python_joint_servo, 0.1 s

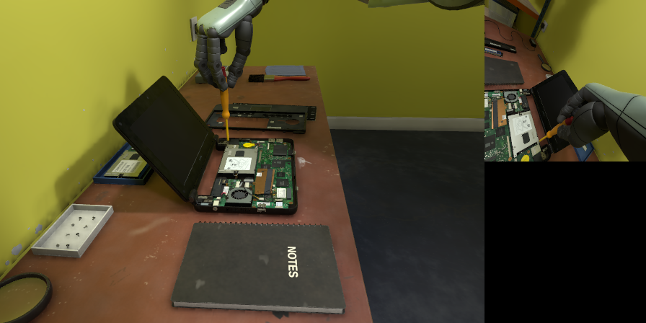R joints -46 27 75 40 -93 -78, 373 505 170, -2 8 -100, -62 78 7, 3, tips 19 46 148, 30 67 150, 7 69 150, -14 52 67. Torso joints 736. Camera -289 379 359, 86 13 -49, 13 -99 -4
arm.servo_j([-0.805, 0.470, 1.314, 0.706, -1.618, -1.357])
arm.gripper.move(0.003)
arm.move_thumb(0.019, 0.046, 0.148)
arm.move_index(0.030, 0.067, 0.150)
arm.move_middle(0.007, 0.069, 0.150)
arm.move_ring(-0.014, 0.052, 0.067)
torso.move(0.736)

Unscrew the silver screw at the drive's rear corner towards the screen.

arm.servo_j([-0.818, 0.376, 1.462, 0.636, -1.493, -1.114])
arm.gripper.move(0.000)
arm.move_thumb(0.019, 0.061, 0.142)
arm.move_index(0.028, 0.057, 0.147)
arm.move_middle(0.007, 0.060, 0.146)
arm.move_ring(-0.014, 0.051, 0.068)
